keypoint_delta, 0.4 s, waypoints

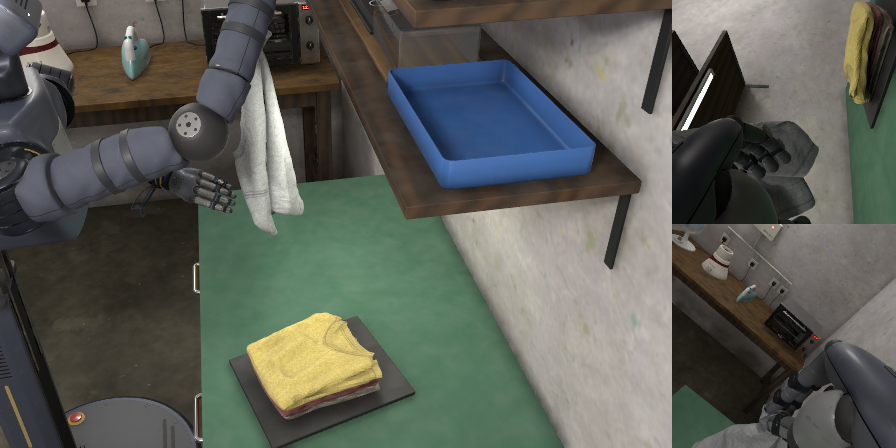R -179 438 1344, -9 95 29, -30 -30 90, 0, tips 14 37 125, 21 49 125, 7 50 126, -13 47 122, -28 49 109. L -273 871 1366, 87 48 8, -32 44 84, 52, tips 15 -13 124, 21 -81 125, 4 -80 125, -13 -81 122, -28 -83 109. Base. Camera 1856, -1 56 83, 100 2 0

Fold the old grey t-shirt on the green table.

R500495500t505532484i498482491m498490494r500499500l500500500 L497521450519449533512473511t500500500i500500500m500500500r500500500l500500500 B500500500
